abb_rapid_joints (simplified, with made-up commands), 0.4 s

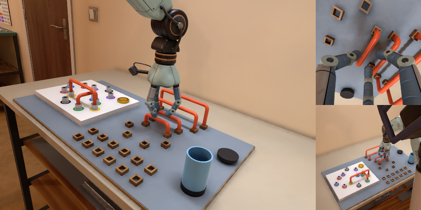R joints 14 32 87 3 52 -16, 523 -136 79, 0 0 -100, 100 1 0, 32, tips 0 -24 147, 21 12 147, -20 12 147. Torso joints 256. Base. Camera 51 -501 362, 72 57 -40, 65 -75 9
MoveAbsJ [14.3,31.8,87.1,2.8,52.3,-16.3], v10, fine, tool0;
g_MoveTo 31.6;
Set_thumb [0.0,-23.8,146.8];
Set_index [20.7,12.1,146.8];
Set_middle [-20.4,11.6,146.8];
Set_torso [256.0];
Set_base [0.0,0.0,0.0];

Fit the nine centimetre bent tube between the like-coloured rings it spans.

MoveAbsJ [14.2,32.3,88.4,2.7,50.4,-16.3], v30, fine, tool0;
g_MoveTo 31.9;
Set_thumb [0.0,-23.8,147.0];
Set_index [20.3,12.0,146.8];
Set_middle [-20.2,11.4,146.8];
Set_base [0.0,-0.1,0.0];
